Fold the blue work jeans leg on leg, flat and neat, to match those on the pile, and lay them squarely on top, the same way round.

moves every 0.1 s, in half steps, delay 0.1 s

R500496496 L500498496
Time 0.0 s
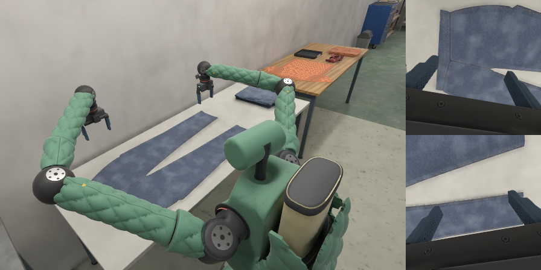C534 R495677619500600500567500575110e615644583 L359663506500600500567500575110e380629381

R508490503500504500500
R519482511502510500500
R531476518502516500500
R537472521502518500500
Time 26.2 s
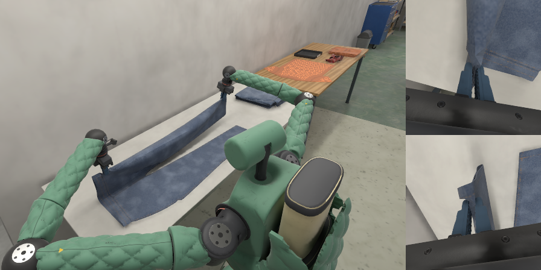C534 R524688642481597518572526436008e645666577 L371696469489599509574514434006e373657338

R509500491502500502500 L505500490502500500500e502494502
R519504485 L511502485e502498494
R527508482504500504500 L517504479502500502500
R527510480504500504500 L522508477
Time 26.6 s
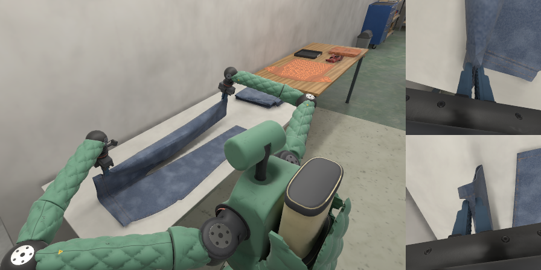C534 R527689640480596518572527436008e647668576 L373697467489599510574515434006e374657336

R530514478504500504500 L522510477502500502500
R530518476504500504500 L522512477502500502500
R532522474506500504500 L524514474502500502500
R534524472506500504500 L526516474502500504500
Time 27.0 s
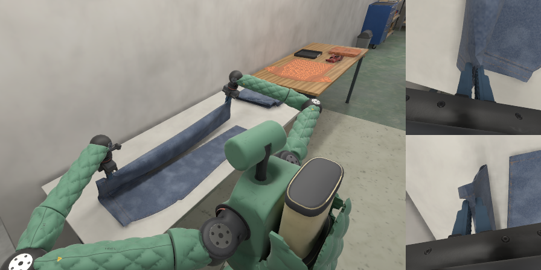C534 R533693635476595521571532437008e655674573 L377700463488599511573517434006e375659332

R534526472506500506500 L526518474
R532528472506502506500 L526520474502500502500
R532530472506502506500 L524522474502500502500
R532528472506500504500 L524522474502498502500e503508482
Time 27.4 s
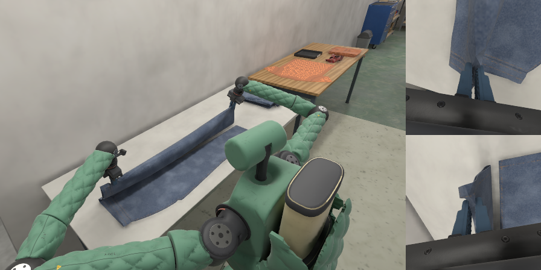C534 R539700630472593525569538438008e664684567 L383705458485598512573519434006e375662327

R532528472504500504500 L524522474502500502500e505504484
R530528472504500504500 L522522475504500504500
R528526474504500504500 L520522477
R528524474506500504500e524540474 L520520477502500502500
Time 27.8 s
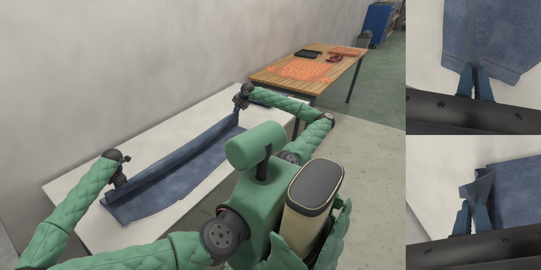C534 R546706624469591528567542439008e672693560 L388710453483598514573522435006e377663322

R526522476504500504500 L517518481
R523518480504500504500 L517516481502500502500
R521518479 L515516483
R517512483502500502500 L511512485
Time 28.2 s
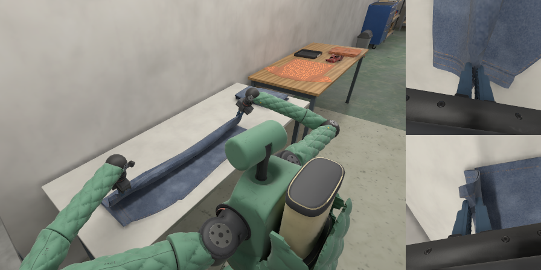C534 R551711620466589531566546440008e678701554 L392714450482597516572524435006e378666318

R511506489 L507506490
R504500496502500500500
hold
hold
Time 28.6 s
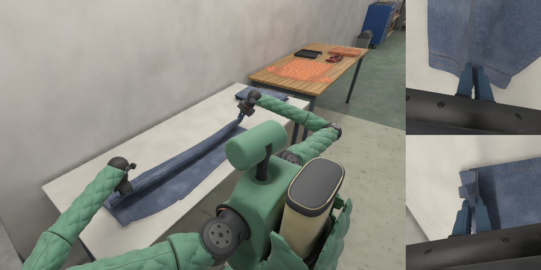C534 R552713618465588532566547441008e681704551 L393716449482597516572524435006e378667316

hold
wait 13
R506500496 L502504494
R511506491 L507508490500500502500
R513512487502500502500 L509512487
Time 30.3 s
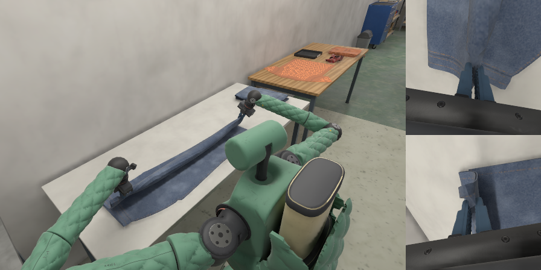C534 R553714617465588532566547441008e681705551 L394716449482597516572524435006e378667316

R513514487 L509512487502498502500
R517516485 L511514487
R517518483502500502500 L513516485
R517520483e513526479 L513518485
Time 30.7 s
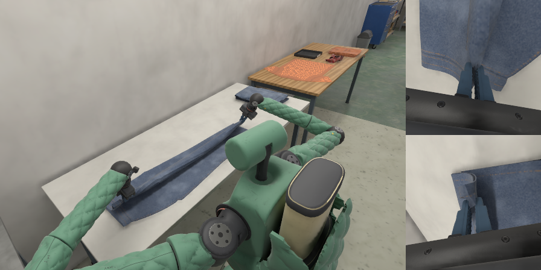C534 R556718615464588532565548441008e684708547 L396720446481597516572525436006e379669314

R519520483e511524481 L513518485
R519520483502500500500e509522481 L515520485
R519524481 L515520483502500502500
R519524481 L515520483
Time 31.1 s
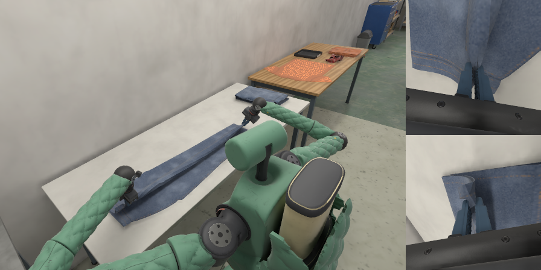C534 R560723611463587533565550442008e687715541 L399724444481597517572525436006e379671313

R519524481 L515520485500500500500
R517522483500500500500 L513518487
R515520483 L513518487
R515518483 L513516487
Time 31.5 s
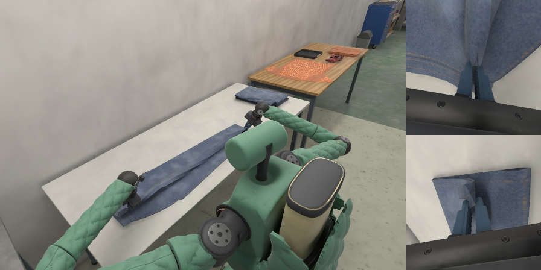C534 R563728608463587534565550442008e690719535 L402729441480597517572526436006e380673310

R517516483e509516481 L513514487
R513510485e505516486 L511508487
R511508487 L509506489
L505504492
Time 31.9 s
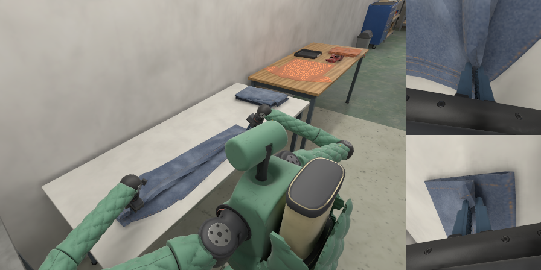C534 R566732605463587534565550442008e692723530 L405732439480597517572526436006e381675309

hold
hold
hold
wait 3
R502496496498500498504 L502498494498500498503
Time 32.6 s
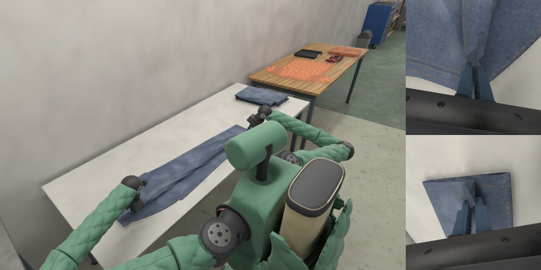C534 R567732604463587534565550442008e693723529 L405732439480597517572526436006e381675308

R504496494498500498511 L504498494496500498513
R504494494496500496500 L505496492496500496500
R507494492496500496510 L505496492496500496510
R507492492496500496500 L507496490496500496500
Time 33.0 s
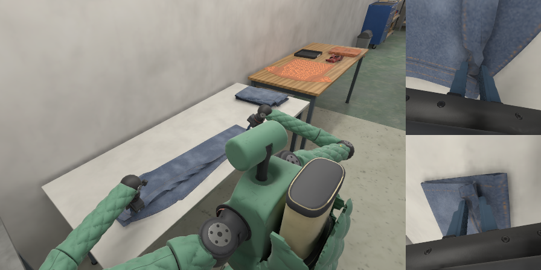C534 R568732604465588531566547441029e693722530 L406732438483597515573523435028e381675309

R509494491496500496509 L509498491496500496509
R509492491496500496500 L509496491496500496500
R509492489496500496508 L509496489496500496508
R511490489496500494500 L511496489496500496500e500490504
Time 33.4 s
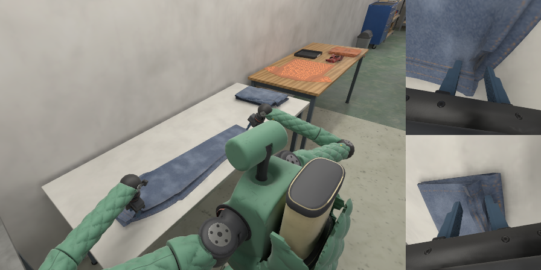C534 R569731602468590529567543440046e693721530 L408732436486598512573519434046e381675309

R511490487494500494503 L513496487496500494503
R513490485493500491500e495494512 L515492487494500494500
R519488481491500489500 L517490483493500491500
R521486479491500487500 L519488481493500491500
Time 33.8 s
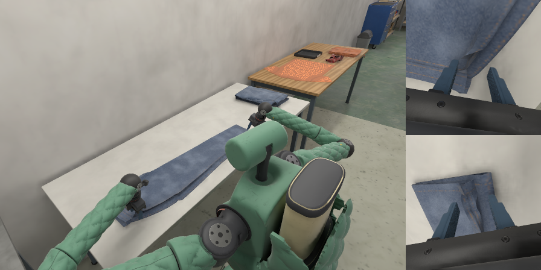C534 R572730599473593525569537438049e693720531 L411731434490599508574513434049e381673308

R522486477489500487505 L519484479493500491505
R521484479489500487500 L519482479493500491500
R517480483489500489500 L517480481493500491500
R511478489491500489500 L511480487493500491500
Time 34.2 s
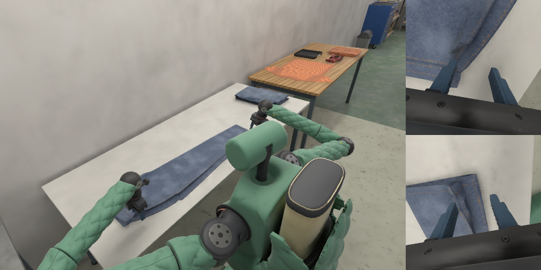C534 R577727596481597517572526435054e692718532 L415728430496600503575505433054e382672308

R505476492491500489500e486478529 L505476492
R502472496491500489500e480478535 L502472496498500498500
R500466496493500491503e484466531 L502466496500500500503
R502462496493500491500e486460529 L502462496
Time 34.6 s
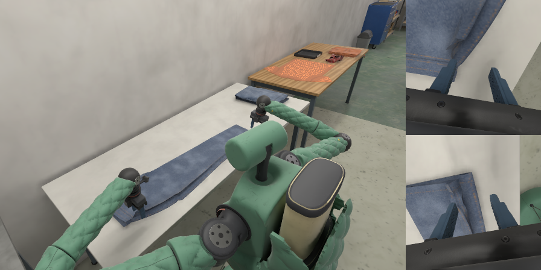C534 R578722595488599511574516434054e690714537 L416723429499600500575500433054e382671308

R500456496493500491500e486454531 L502458494
R500452498493500491500e482452533 L502454496
R500454498493500491500e484452529 L500454498
R500468498 L500468498
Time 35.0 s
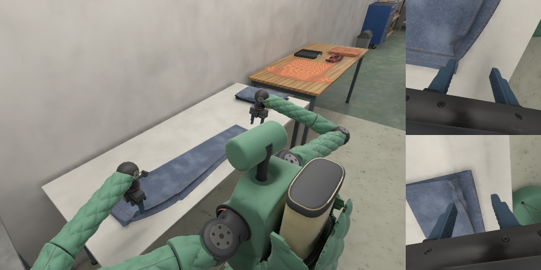C534 R578714595495600505574508433057e688706542 L416714429499600500575501433057e382668308

hold
hold
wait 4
R500498498
hold
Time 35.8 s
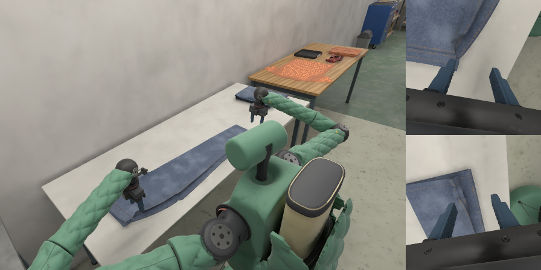C534 R578712595496600504574506433057e687702544 L416711429499600500575501433057e382667308

hold
R500496498
R496494496
R487484489500498498500
R473474482
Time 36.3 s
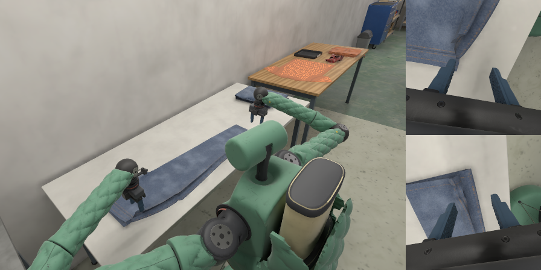C534 R577711594496600504574505433057e687702544 L416711429499600500575501433057e382667308

R462468473500496500500
R456466467498496500500
R448464462498496498500
R445464458500496498500
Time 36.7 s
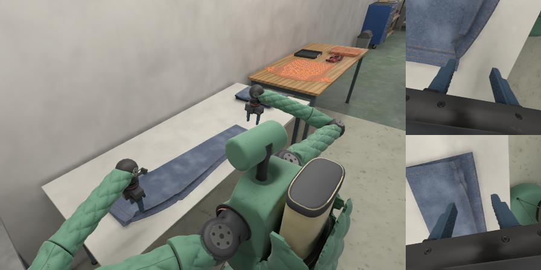C534 R569705589497600503576504435057e682698550 L416711429499600500575500433057e382667308

R441466454500494500500
R437468450498494500500
R433470447498494498500
R432474445498494498500
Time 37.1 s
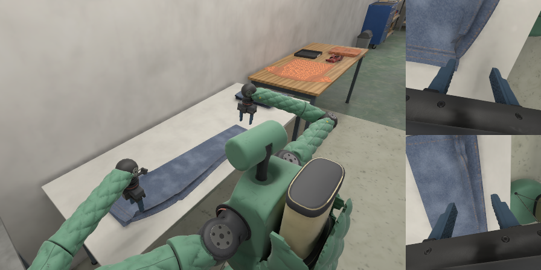C534 R556699579498600503579503438057e674690559 L416711429499600500575501433057e382667308

R430478443498494500500
R430478441498494500500
R432480441500494500500
R434484443500494500500e433450539
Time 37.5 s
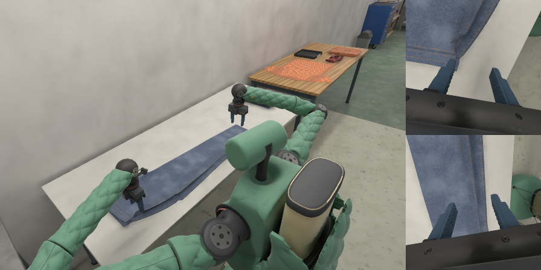C534 R541694568499600502581502442057e662681569 L416711429499600500575501433057e382667308

R436486443498494500500
R440486446498496500500
R443490450498496500500
R451494456498496500500
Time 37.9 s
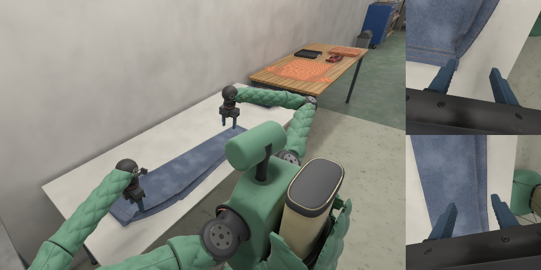C534 R527692557500600501583501445057e648671576 L416711429499600500575501433057e382667308

R457494461500496500500
R466494468500496500500
R481496481
hold
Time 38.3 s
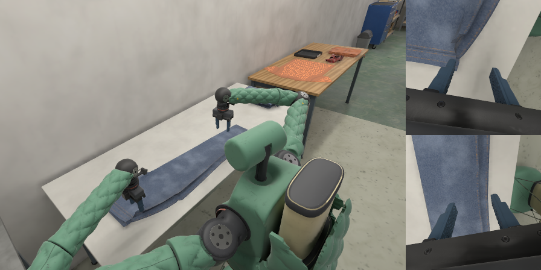C534 R519691549500600501585500447057e637665581 L416711429499600500575500433057e382667308

hold
hold
hold
hold
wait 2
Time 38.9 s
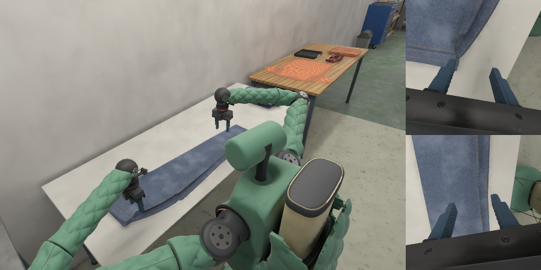C534 R518692549500600500585500447057e637665581 L416711429499600500575501433057e382667308

R505502512502494500500
R508506527502488500500
R512510535502484502500e515508493
R511512539504480502503e517510493
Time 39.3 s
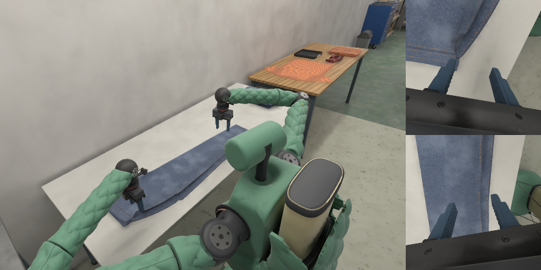C534 R519693553500600501588501452057e638666581 L416711429499600500575501433057e382667308

R513512541506478502500
R515516543504476500500
R517518547504476500500
R517518549506474502500
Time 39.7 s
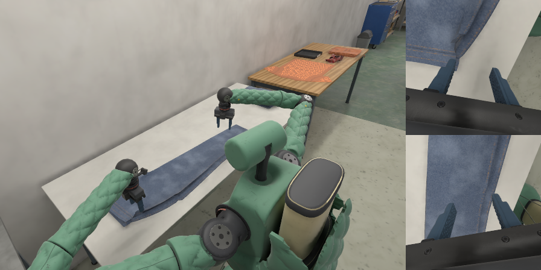C534 R522696562499600504595502468060e643670579 L416711429499600500575501433057e382667308

R518520551506472502500
R520522552506472502503
R520524552506472502500
R522524552506470502504
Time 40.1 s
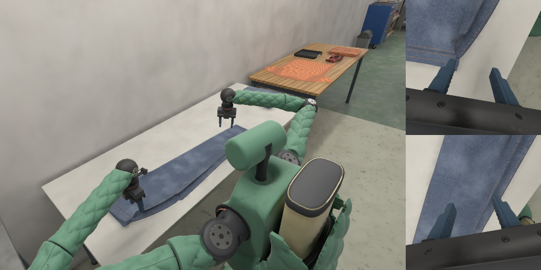C534 R526702574496600507599505488063e650675576 L416711429499600500575501433057e382667308

R524526552508468503500
R526528552508468503500
R529528548506468502500
R531528548506468502503
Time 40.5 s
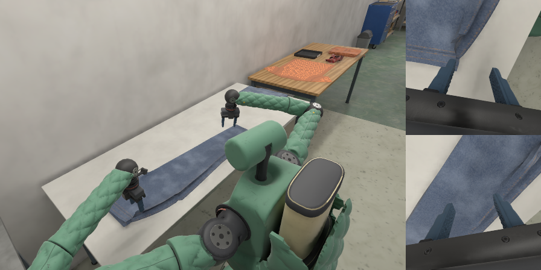C534 R531708585492599510599507512064e657681572 L416711429499600500575501433057e382667308

R533530546506468502500
R533528542508470503500
R535530543508470503500
R537528541510470503500
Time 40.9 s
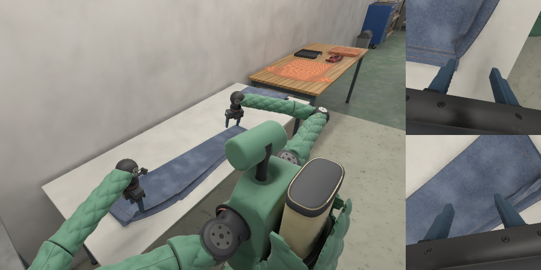C534 R538715595488599512593508535067e665686566 L416711429499600500575501433057e382667308

R539530541510470501500
R541530541512470501500
R537530541512472503500e528522474 Le497500508
R534528534510474503500e522524477
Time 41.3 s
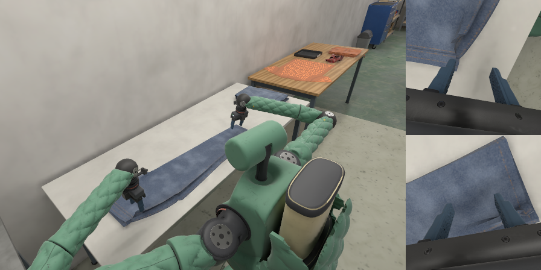C534 R547722605483597516583505556067e673690560 L416711429499600500575501433057e382667308

R524528526510474501500e517516483
R517530515510478501500
R516528503508482501500
R519526493508488503500
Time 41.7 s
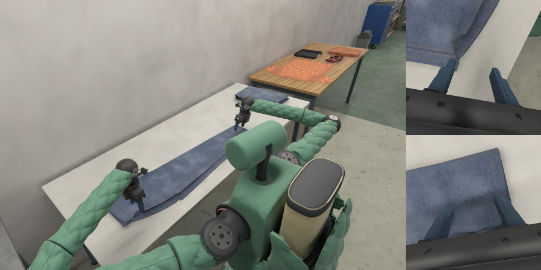C534 R551729610479596519572502570067e678694555 L416711429499600500575501433057e382667308

R519524485506492502500
R521522481504492502500
R521514479
R519504479
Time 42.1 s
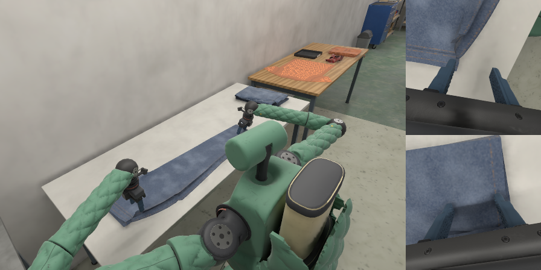C534 R556735608476595520567501575067e684696549 L416711429499600500575501433057e382667308

R519498481
R519498481
R521500479
R519498479e511510485
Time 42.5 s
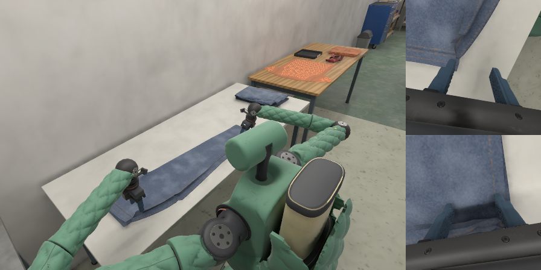C534 R560736604476595520567501575067e688698544 L416711429499600500575500433057e382667308

R519498479e513514483
R521498479e511512483
R521498479e511508483
R521498481
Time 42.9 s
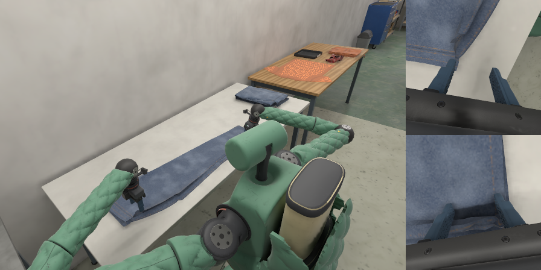C534 R564736600476595520567501575067e691701539 L416711429499600500575501433057e382667308

R519496481
R519496481
R521496479
R521496479
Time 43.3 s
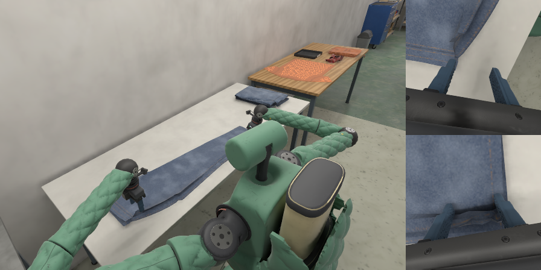C534 R568736596476595521567501574067e694703534 L416711429499600500575501433057e382667308

R519492479
R519490479e507512484
R517488481500500498500
R515486485498500498500
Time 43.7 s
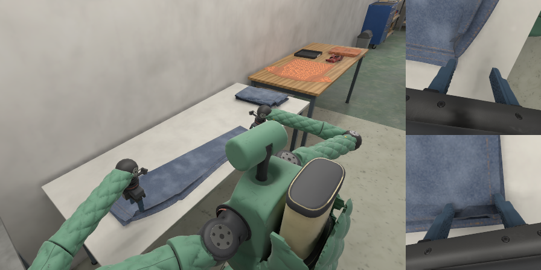C534 R573735592476595520567501575067e697705529 L416711429499600500575501433057e382667308

R513480487496500496500
R513476489496500494500
R509472489496500494500
R507472490494500496500
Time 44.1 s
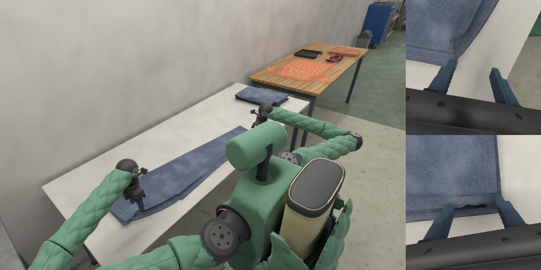C534 R575731590480596518567500574067e698705528 L416711429499600500575501433057e382667308

R504480494
R502490496
R500496498500500498500
R500496498
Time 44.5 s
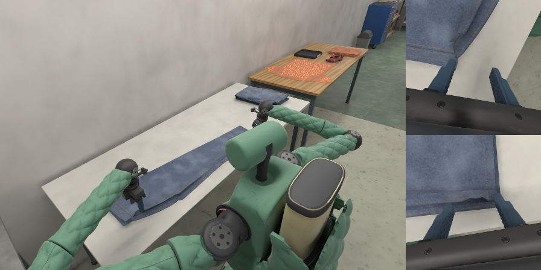C534 R576728589481597516567501574067e697704529 L416711429499600500575501433057e382667308

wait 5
R500496496
hold
hold
hold
R496492504498502498500
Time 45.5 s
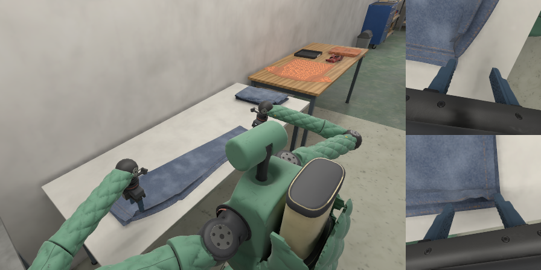C534 R576728589482597516567500575067e697704529 L416711429499600500575501433057e382667308

R491486509496502496497
R487482515492502493500
R485482517491504491500e468484550
R481488521493504491500
